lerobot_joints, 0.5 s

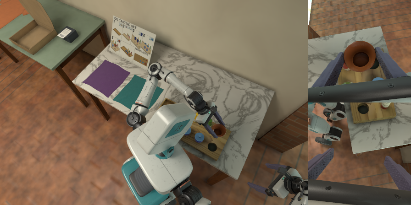R joints 139 69 -115 88 -49 104 -70, 399 -351 220, -4 42 -91, 100 9 0, 128. L joints 110 33 -83 117 -80 59 20, 404 -60 206, 25 -62 -74, -93 -36 -1, 78. Torso joints 225. Base. Camera -59 -219 1246, 22 43 -87, 83 -55 -6
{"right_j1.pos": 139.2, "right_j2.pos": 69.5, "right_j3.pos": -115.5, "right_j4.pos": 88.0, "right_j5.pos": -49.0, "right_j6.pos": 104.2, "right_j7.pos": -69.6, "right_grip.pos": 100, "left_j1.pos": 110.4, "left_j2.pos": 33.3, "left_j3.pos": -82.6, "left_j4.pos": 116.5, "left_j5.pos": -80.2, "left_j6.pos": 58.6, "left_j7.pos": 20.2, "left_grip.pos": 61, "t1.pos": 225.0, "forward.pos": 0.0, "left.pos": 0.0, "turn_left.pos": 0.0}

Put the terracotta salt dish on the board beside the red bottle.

{"right_j1.pos": 139.2, "right_j2.pos": 69.5, "right_j3.pos": -115.5, "right_j4.pos": 88.0, "right_j5.pos": -49.1, "right_j6.pos": 104.2, "right_j7.pos": -69.6, "right_grip.pos": 100, "left_j1.pos": 105.3, "left_j2.pos": 26.2, "left_j3.pos": -92.4, "left_j4.pos": 127.2, "left_j5.pos": -106.8, "left_j6.pos": 53.9, "left_j7.pos": 49.0, "left_grip.pos": 56, "t1.pos": 225.0, "forward.pos": 0.0, "left.pos": 0.0, "turn_left.pos": 0.0}
